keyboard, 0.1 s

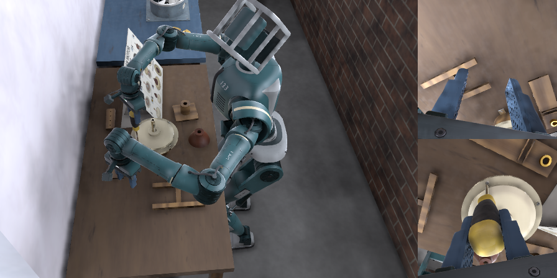R -255 1102 1029, 0 100 -1, -66 1 76, 29. L -245 1090 732, 0 100 1, -82 -1 57, 46. Base. Camera 1371, 2 76 64, 100 -3 0

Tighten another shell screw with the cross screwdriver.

R> a1 f2 s1 x29
